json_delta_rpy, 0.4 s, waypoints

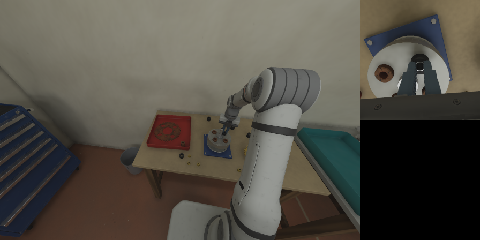R 581 -31 127, 1 0 -100, -19 -98 0, 11. Base. Head 10 42. Camera 4 165 703, 73 13 -67, 18 -98 0

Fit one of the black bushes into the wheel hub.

{"arm": {"position": {"x": 0.0, "y": 0.0, "z": -18.0}, "rotation": {"roll": 0.2, "pitch": 0.5, "yaw": 0.0}}, "base": {"forward": -0.1, "left": 0.0, "turn_left": 0.0}, "head": {"pan": -0.1, "tilt": -0.1}}
